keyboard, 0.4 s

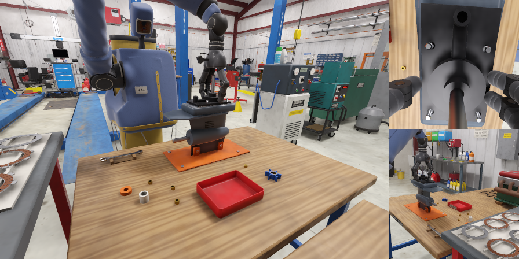R 80 118 760, -1 100 0, -48 -1 88, 84, tips 0 -54 177, 15 53 178, -15 53 178. Camera 384, 1 33 94, 100 -2 0

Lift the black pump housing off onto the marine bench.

> x9 thumb 0 5 0 index 0 -5 0 middle 0 -5 0
